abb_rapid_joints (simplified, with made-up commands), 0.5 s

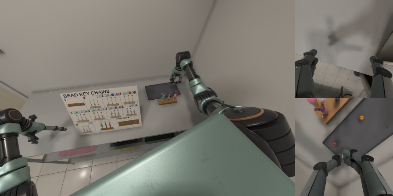R joints 31 34 72 30 -104 -46, 540 -492 892, 1 -1 -100, 82 58 0, 0, tips 0 -5 145, 12 5 146, -12 5 146. L joints 24 28 83 27 -108 87, 523 420 875, 0 0 -100, 0 -100 0, 126, tips 0 75 145, 12 -74 147, -12 -74 147. Torso joints 734. Base. Camera 120 -32 1486, 52 -26 -81, -44 -90 0
T_ROB_R: MoveAbsJ [30.7,34.2,71.6,29.6,-104.3,-46.1], v10, fine, tool0;
T_ROB_R: g_MoveTo 0.0;
T_ROB_R: Set_thumb [0.0,-4.6,145.1];
T_ROB_R: Set_index [11.5,4.9,146.2];
T_ROB_R: Set_middle [-11.5,5.5,146.5];
T_ROB_L: MoveAbsJ [24.3,28.0,83.1,26.8,-108.1,86.6], v10, fine, tool0;
T_ROB_L: g_MoveTo 126.1;
T_ROB_L: Set_thumb [0.0,75.1,145.4];
T_ROB_L: Set_index [11.5,-74.1,146.5];
T_ROB_L: Set_middle [-11.5,-74.1,146.5];
Set_torso [734.1];
Set_base [0.0,0.0,0.0];

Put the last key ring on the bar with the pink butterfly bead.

T_ROB_R: MoveAbsJ [23.1,38.5,86.7,37.4,-110.0,-86.6], v150, fine, tool0;
T_ROB_R: Set_thumb [0.0,3.3,141.2];
T_ROB_R: Set_index [11.5,-1.8,143.4];
T_ROB_R: Set_middle [-11.5,-0.5,144.1];
Set_base [0.0,-0.2,0.0];
